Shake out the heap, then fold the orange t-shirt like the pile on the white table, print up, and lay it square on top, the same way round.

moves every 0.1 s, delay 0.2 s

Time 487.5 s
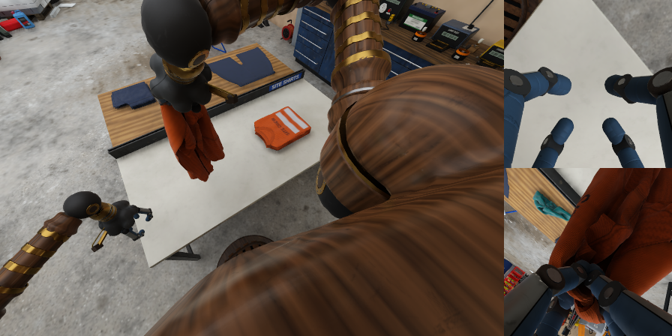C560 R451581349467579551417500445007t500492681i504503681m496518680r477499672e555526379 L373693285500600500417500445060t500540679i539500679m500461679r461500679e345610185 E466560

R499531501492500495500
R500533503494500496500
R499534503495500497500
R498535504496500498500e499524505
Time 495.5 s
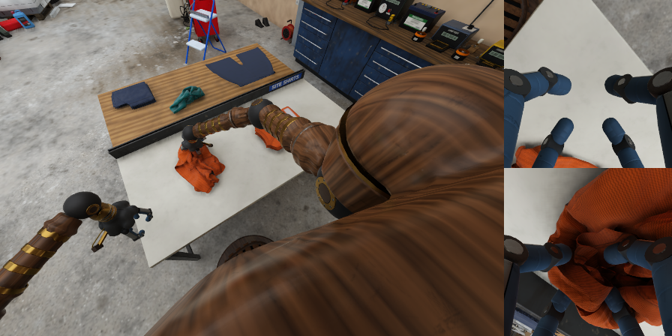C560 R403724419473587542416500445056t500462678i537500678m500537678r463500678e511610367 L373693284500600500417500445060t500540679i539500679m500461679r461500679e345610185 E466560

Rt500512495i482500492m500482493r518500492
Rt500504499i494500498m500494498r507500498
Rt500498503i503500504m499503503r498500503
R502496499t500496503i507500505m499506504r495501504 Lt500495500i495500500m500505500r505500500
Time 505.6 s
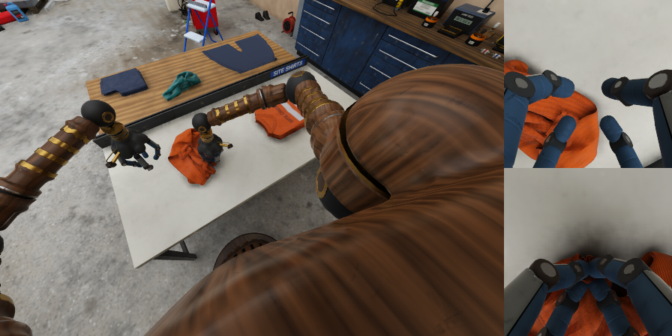C560 R447699377500600501417500445004t500490679i512500679m499514679r485502679e545591380 L381664352500600500417500445047t500534678i533500678m500467678r467500678e348596253 E466560

R507482504 L517506520t500491496i486500494m500514494r514500494
R507484505e505488503 L516506520t500499500i499500500m500501500r501500500
R508486506e505490502 L516507520t500504502i506500503m500494503r494500503e515499525
R509486507e507494501 L516507520
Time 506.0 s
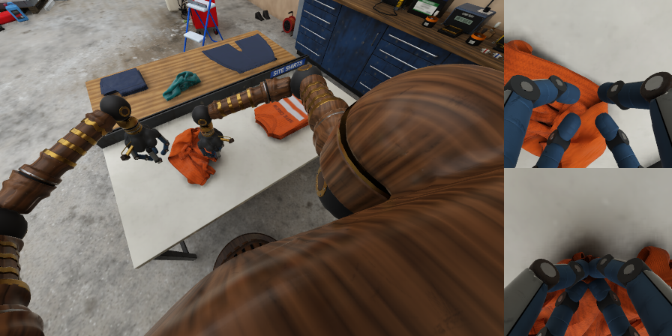C560 R450691379500600501417500445004t500490679i512500679m499514679r485502679e549586381 L388667361500600500417500445030t500527676i523500675m500477675r477500675e354597262 E466560

R511487509e508494501 L516506520i505500502m500495502
R512488512e508493501 L516506520
R512489514e508492501 L516506520
R514489515 L516507520
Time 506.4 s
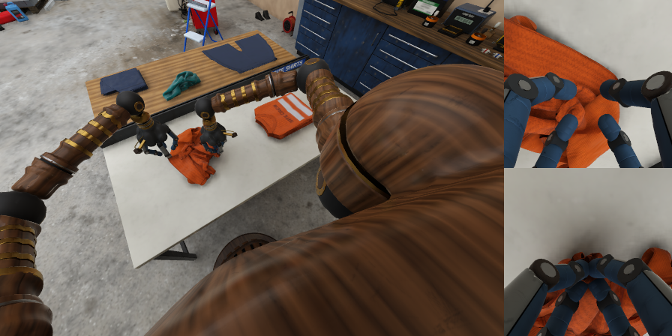C560 R454685384500600500417500444004t500490679i512500679m499514679r485502679e554582381 L395670371500600500417500445045t500532678i532500679m500468679r469500679e361596272 E466560

R515490516 L516507520
R516491518 L516506520
R517493520 L516506520500500500500
R516494519 L514506518
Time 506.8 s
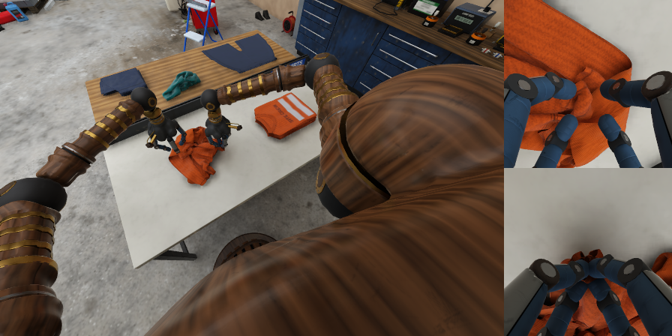C560 R461681391500600500417500444004t500490679i512500679m499514679r485502679e560579381 L402673380500600500417500445045t500533679i532500679m500468679r468500679e369596281 E466560

R510496511i458500464 L509503510
R503498503
L499499498
hold
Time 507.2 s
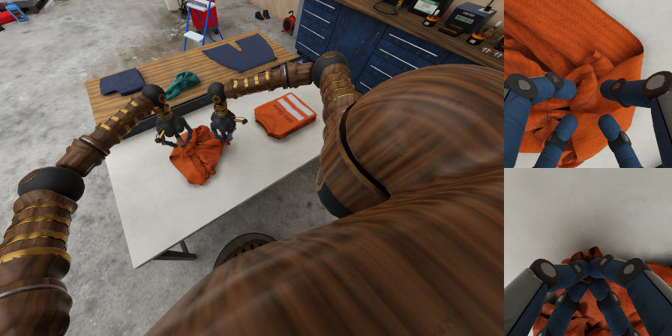C560 R465680397500600500417500444004t500490679i512500679m499514679r485502679e563578380 L406675385500600499417499445045t500533679i532500679m500468679r468500679e374596286 E466560

R500499498
hold
hold
R499499498
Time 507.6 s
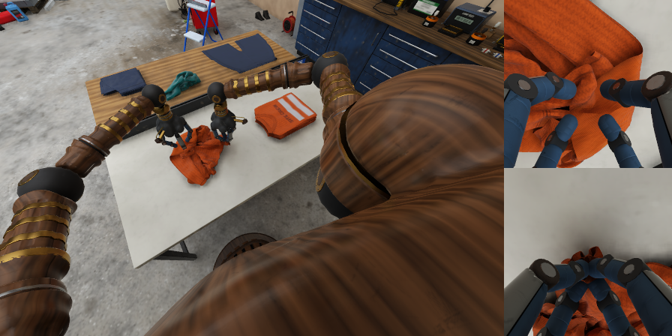C560 R465680397500600500417500444004t500490679i512500679m499514679r485502679e564578380 L406675386500600500417500445045t500533679i532500679m500468679r468500679e375597286 E466560

hold
L499499498
hold
hold
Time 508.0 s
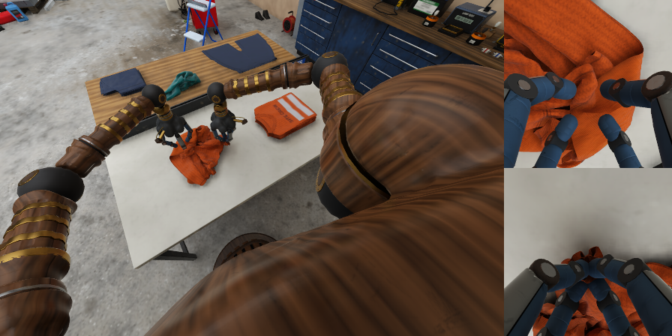C560 R465680397500600500417500445004t500490679i512500679m499514679r485502679e564578380 L406675386500600500417500445045t500533679i532500679m500468679r468500679e375597286 E466560

hold
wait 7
L501511499e506502503
L501523499e509508504
L502527499e511512503
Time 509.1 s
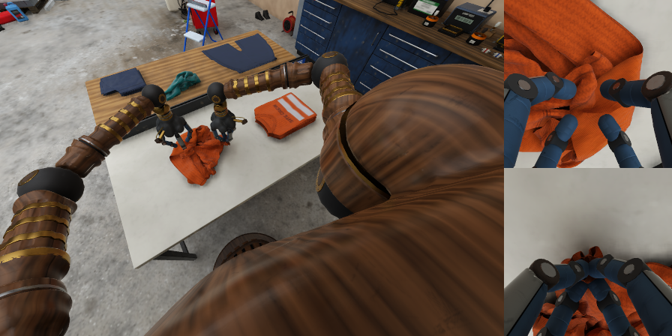C560 R465680397500600500417500445004t500490679i512500679m499514679r485502679e564578380 L406676386500600500417500445045t500533679i532500679m500468679r468500679e374597286 E466560

L502524500e511511503
L502521499e510509503
L501520498
L501517499
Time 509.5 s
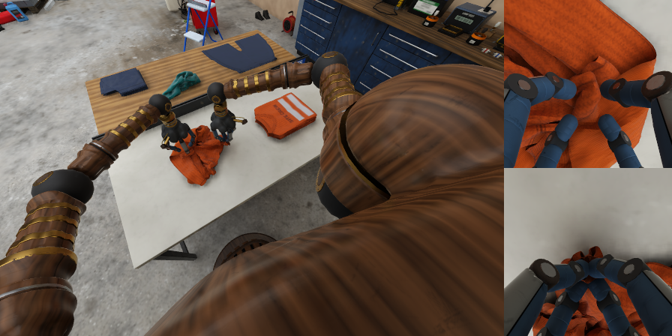C560 R465680397500600500417500444004t500490679i512500679m499514679r485502679e564578380 L407689386500600499417500445045t500533679i532500679m500468679r468500679e378601287 E466560

L501515499
L501512499
L501509499
L500506499
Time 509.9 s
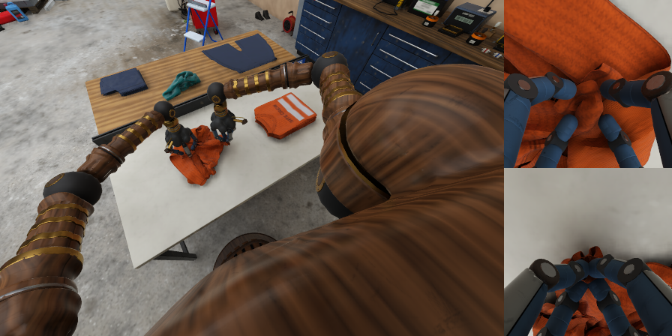C560 R465680397500600500417500444004t500490679i512500679m499514679r485502679e564578380 L407696386500600499417500445045t500533679i532500679m500468679r468500679e381605287 E466560

L500503498
L500501498
Lr499500500
Lt500498500i498500500m500502500r502500500
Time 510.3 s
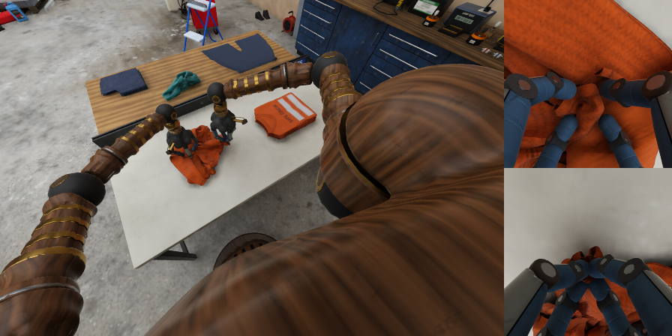C560 R465680397500600500417500444004t500490679i512500679m499514679r485502679e563578380 L408698386500600500417500445045t500533679i532500679m500468679r468500679e382606287 E466560

Lt500496500i495500500m500505500r504500500
Lt500496500r504500500
Lt500496500i495500500m500505500r505500500
Lt500496500i495500500m500505500r505500500
